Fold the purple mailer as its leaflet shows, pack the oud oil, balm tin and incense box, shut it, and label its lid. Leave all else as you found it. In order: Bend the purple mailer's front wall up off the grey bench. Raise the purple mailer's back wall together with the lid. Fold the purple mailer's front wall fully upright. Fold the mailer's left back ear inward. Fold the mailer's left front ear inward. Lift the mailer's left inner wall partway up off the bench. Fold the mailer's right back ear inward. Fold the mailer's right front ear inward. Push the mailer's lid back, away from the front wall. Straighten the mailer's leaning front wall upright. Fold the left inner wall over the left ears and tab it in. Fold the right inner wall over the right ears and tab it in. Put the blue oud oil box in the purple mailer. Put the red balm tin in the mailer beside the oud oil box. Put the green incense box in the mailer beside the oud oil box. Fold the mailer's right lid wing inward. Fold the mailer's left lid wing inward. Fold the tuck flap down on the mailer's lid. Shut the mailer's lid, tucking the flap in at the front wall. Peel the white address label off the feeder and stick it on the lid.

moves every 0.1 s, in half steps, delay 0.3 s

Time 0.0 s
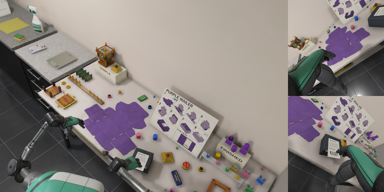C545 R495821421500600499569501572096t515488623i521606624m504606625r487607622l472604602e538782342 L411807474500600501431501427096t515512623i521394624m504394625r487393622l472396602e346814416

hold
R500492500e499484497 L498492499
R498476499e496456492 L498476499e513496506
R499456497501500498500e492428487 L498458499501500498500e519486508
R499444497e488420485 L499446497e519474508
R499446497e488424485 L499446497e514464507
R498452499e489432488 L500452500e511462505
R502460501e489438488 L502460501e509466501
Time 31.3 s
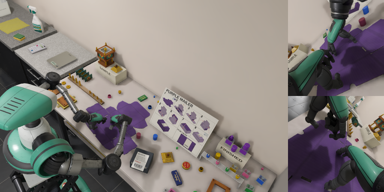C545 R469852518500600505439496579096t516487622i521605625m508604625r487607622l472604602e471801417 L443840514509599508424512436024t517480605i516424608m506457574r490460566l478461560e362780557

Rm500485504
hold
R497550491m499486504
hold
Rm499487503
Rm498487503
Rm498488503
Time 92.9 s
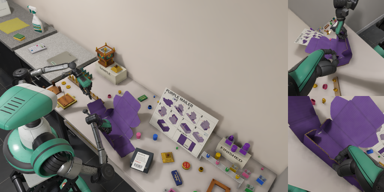C545 R448841501490599491571514569000t515545622i518558625m504557623r488554621l473555608e461816411 L413813563508599493422510562000t532422594i528390621m505460564r490463559l478462554e315774557

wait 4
Lt500501502m500500501
Lt499515515i498501501m500502512r500502504l501501501
Lt494544530i495503502m499490541r499501528l502506512
Lt489571528i494504502m499459556r497473557l500494541
Lt487568514i495504502m498435545r497440556l495459552
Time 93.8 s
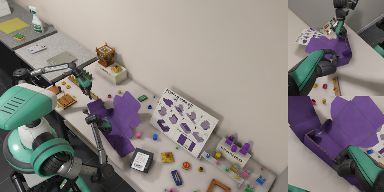C545 R448841501490599491571513569000t515545621i517558625m504557623r488554621l473555608e461816411 L413813563508599494422510562000t532423596i528390622m505460564r490463559l478462554e315774557

Lt488548500i497502501m499446520r498431531l493433534
Lt493524496m500473503l496447508
Lm500490499r500481498l498474495
Lt499504499l499489495
R498512496500500500500t502514494i502489496m500497499r500499500 L507500493500496500500t499493500i500505501m500505499r500505499l499514503
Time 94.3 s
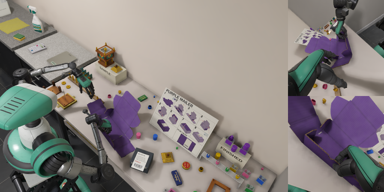C545 R448841501490599491571513569000t515545621i517558625m504557623r488554621l473555608e461816411 L413813563508599494422510562094t517506625i521394624m504400626r487403624l474414610e315774557

R494510491503498495500t501500500i500499500m500499500r500499500 L517500478501492503500t499489501i500511501m500511500r500512499l500510504
R491508489504496493500t500499500i499501500m500501500r500501500l500501500 L524500468504490505500t500486501i500512501m500512500l500508503
R489506488507494493500t500499500i499502500m500502500r500502500l500502500 L526500464504488505500i500508499m500512500r500511500l500505501
R489502491508494491500t499499499i499502500m500503500r500503500l500503500 L524500463504486505500i500508499m500512500r500513500l500512500
R489498491508494491500t499498499i500503499m500503500r500504500l500503500 L523500462502486504500i500510500m500512500r500513500l500512500
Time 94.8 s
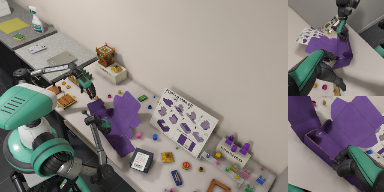C545 R447842500493599493570510570000t515543622i517558625m504557623r488554621l473555608e461816410 L415813561507600494420509559085t515504624i521404626m504403625r487403621l472411609e315774557

R488484490506496494500t499488501i501507500m500507501r500509500l500508501 L523500462502488504500t499498498i500512500m500512500r500512500l500510500
R483464486t500486502i502505500m500507502r500509500l500509501 L523500465502488504500t499492499i500512500m500512500r500512500l500505500e514496504
R489444483501500498500t500489502m500504502l500508500 L523500465504488505500t500489500i500512500m500512500r500512500l500505500
R507430478i503501500l500505500 L523500465504488505500t500488500i500512500m500505500r500507500l500505500
R535440473502498504500 L523504462502482504500t500488500i500506500m500505500r500505500
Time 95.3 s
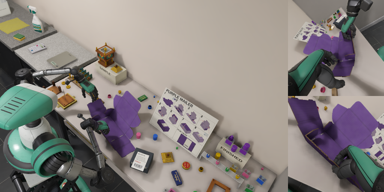C545 R445840498499600499568501574013t514536622i517564625m504563624r488562621l472562609e461817405 L422813551503600498413504550059t515495624i521420626m504422625r487421621l472426609e317775557

R565466464507494512500e523474429 L521508457501474503500t500489500i500504500m500504500r500503500
R585488458512492515500e517470394 L521510454502468501500t500498500i500503500m500502500
R590494454513492516500e508468386 L522510452500468500500t501487497i500509498m500505499
R589494456515492517500e500464395 L519512453500466500500t500496500i500501500m500501500
R588494457515492517500m500501500 L518514454500466500500t501492498i500503499m500502499
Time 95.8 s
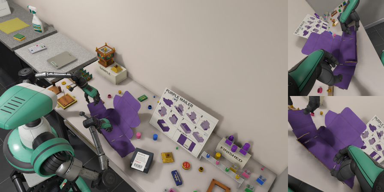C545 R453827491495600502566502575023t515528624i521566625m504566625r488566621l472569609e465812400 L427815542500600500406500534029t515477624i521433626m504433625r487432621l472431609e322775559

R590494458513492516500 L520512456500466500500t500502501i500496501m500498500
R590494458513492516500 L521512454500466500500
R570494467512494515500 L519516453500466500500
R535496483 L516522451500464500500
L513526451499462502500
